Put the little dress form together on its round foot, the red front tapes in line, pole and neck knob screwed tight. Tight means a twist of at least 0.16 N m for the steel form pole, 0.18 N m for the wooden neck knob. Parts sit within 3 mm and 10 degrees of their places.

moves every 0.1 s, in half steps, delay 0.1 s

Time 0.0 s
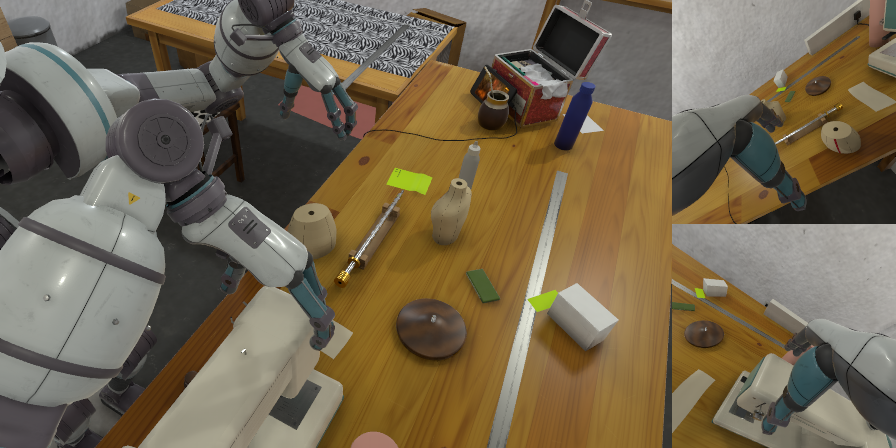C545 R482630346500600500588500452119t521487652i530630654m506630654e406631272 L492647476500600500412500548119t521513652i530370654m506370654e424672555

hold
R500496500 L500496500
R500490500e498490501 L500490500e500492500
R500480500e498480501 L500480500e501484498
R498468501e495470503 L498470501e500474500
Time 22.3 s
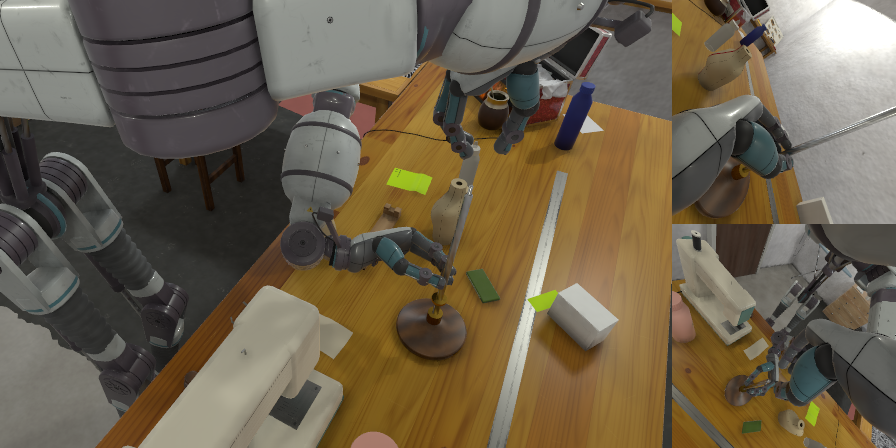C545 R550595386515599502402514516024t522537653i530581654m506581654e475541332 L548669388572502431432485428012t522460653i530430654m506426655e501605495

R501540496496490514500m500501501e515520529 L501512498512500508500t500507500i500490500m500494500
R501538498497488512500i500503501e515522529 L501520498520500510500t500509500i500488500m500491500
R501542498497488512500e513522528 L501528498527500514500t500510500i500487501m500490500
R501538498497488510500e510512530 L504530495531500517500t500510500i500489501m500490500
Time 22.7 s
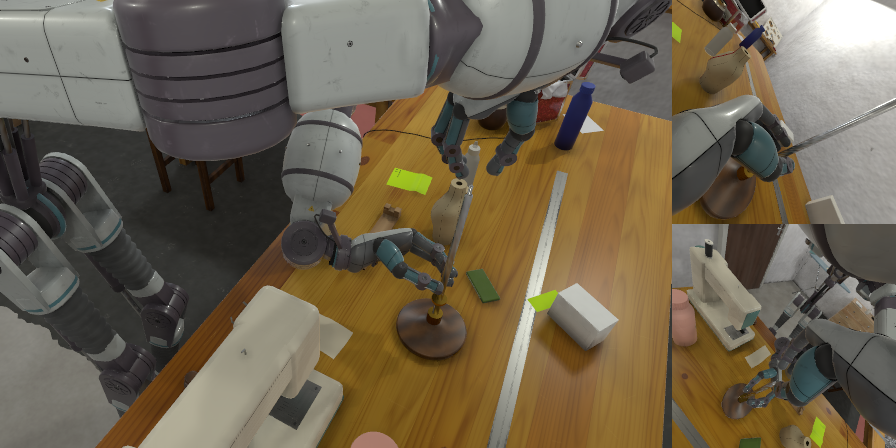C545 R550604385505600501400505508025t521536653i530581655m506581655e478546339 L548673388572513432433489427028t522467653i530419654m506418655e502603494

R501536498498490508500e507506527 L502534494533500517500t500510500i500489500m500490500
R500532500499490504500e505506518 L502534494535500518500t500511500i500489500m500489500
R499534502498488501500e505512512 L502536494535500518500t500510500i500490500m500490500
R500532500498488499500e505514505 L504534495535500518500
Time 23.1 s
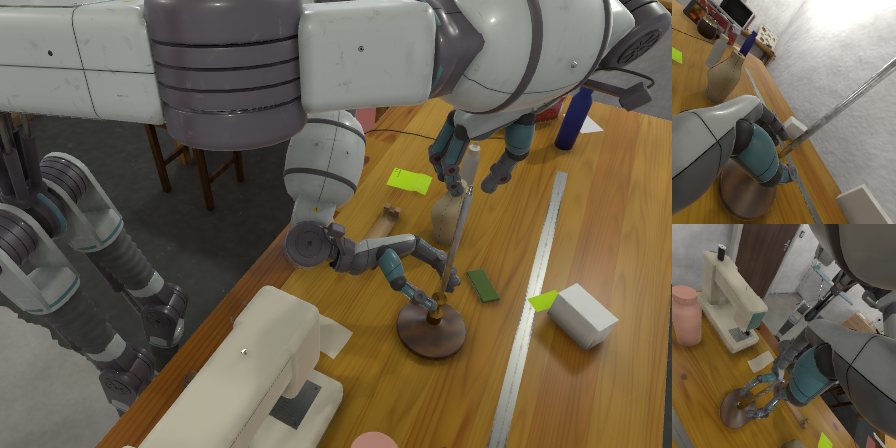C545 R550610385500600501400500501025t521535653i530581655m506581655e480547342 L548680387569534437433498426051t521478653i530406655m506406655e503600491

R500528500500490500500e503510505 L504534495535500518500
R501524498500490500500 L504532493535500518500t500501500
R500522500500490500500 L500534492533500517500e510470449
R500516500500492500500 L502534494527500514500e514458435
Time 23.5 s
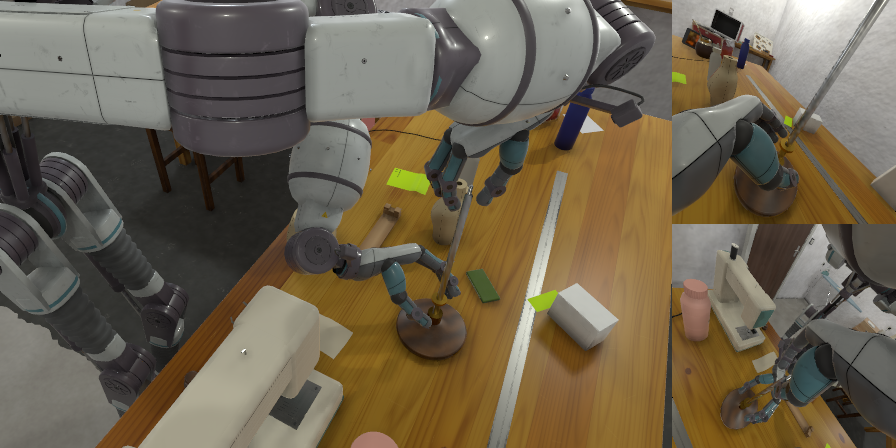C545 R550617385500600500400500492025t521535653i530581655m506581655e480550344 L549689386563559450432509427064t521485653i530400655m506400655e505596482

R500508500 L502530492522500512500e512456433
R500504500500498500500 L501528496514498508500e505476452
R500502500 L501524498507498504500
L499522502
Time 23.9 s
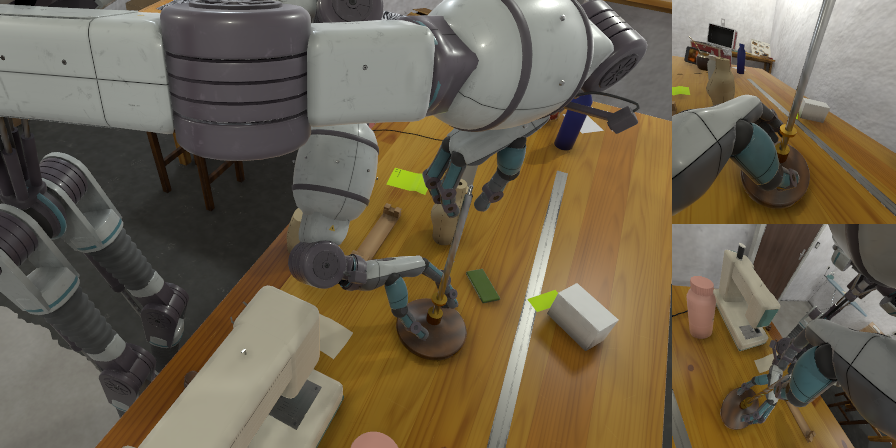C545 R550619385500600501401500489025t521535653i530581655m506581655e481551344 L549696386559569458432515428064t521485653i530400655m506400655e506591472

L499520502
L500516500
L502518501502500501500
Lt497500500m499500500
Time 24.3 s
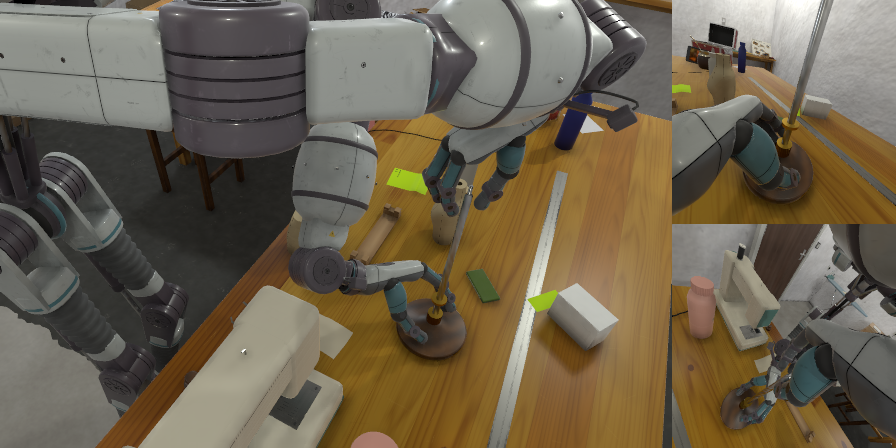C545 R550619386500600500401500489025t521535653i530581655m506581655e481550344 L548698386559569458432514428064t524484653i530400655m507400655e506592472

Lm498500500
Lt495501500
Lt494502500m497501500
Lt493502500
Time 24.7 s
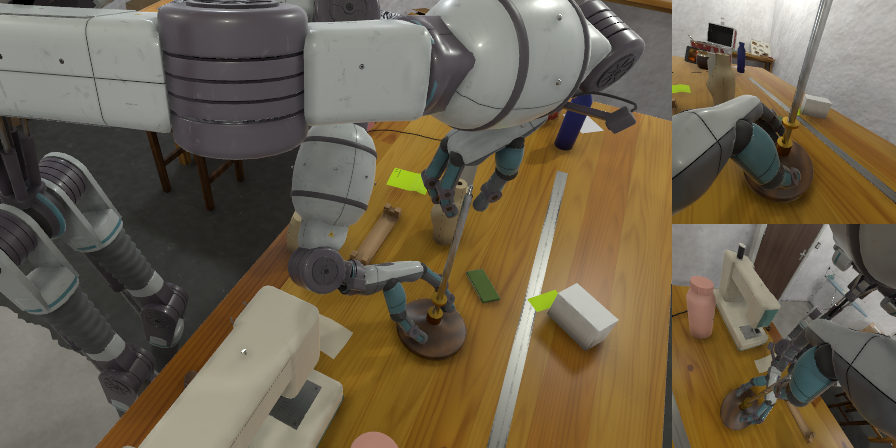C545 R550619385500600500401500489025t521535653i530581655m506581655e481551344 L548698386558569458431514429063t525483653i530400655m507399654e506592472

Lm496501500
R507498498 Lt492502500
hold
Lt492503499m497502500
R506500500
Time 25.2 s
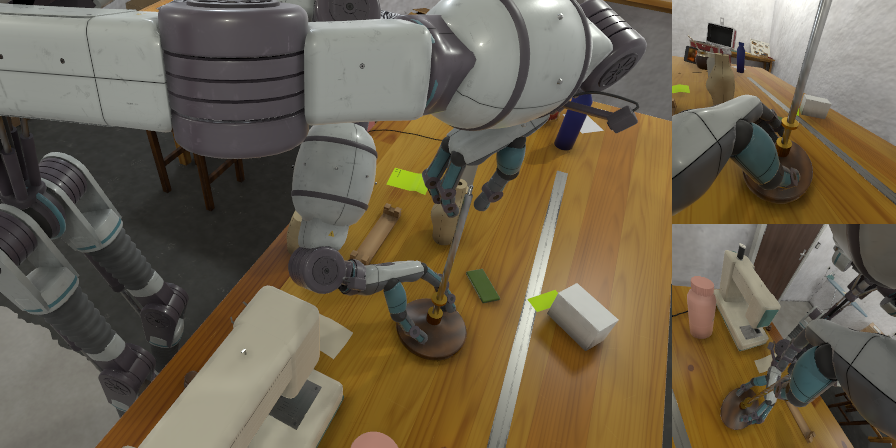C545 R550619385500600500401500489025t521535653i530581655m506581655e481551345 L548698386558569458431515429064t523484654i530400655m506399654e506592472

Lt491503499
R504500499
Rt500503501i500496500m500496500
R504500499t500505501i500494500m500494500 Lt491502500
